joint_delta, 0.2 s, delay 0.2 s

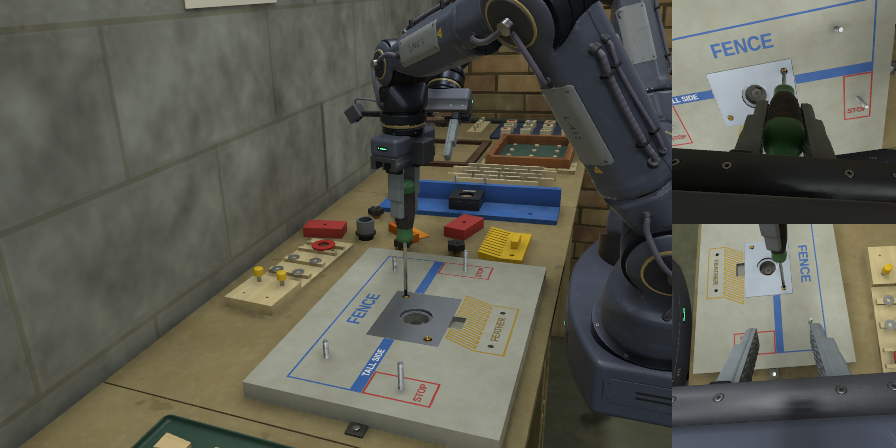R joints 3 16 12 101 22 62 88, 430 -76 232, 0 67 -74, 100 0 -1, 48. L joints 1 27 35 98 -34 74 -150, 427 94 185, 1 0 -100, -27 -96 0, 29. Torso joints 521. Base. Camera 140 957 503, 40 -85 -35, -91 -41 -6

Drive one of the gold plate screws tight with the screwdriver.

R500499500501500500500500 L448486433492532498828471 B500500500
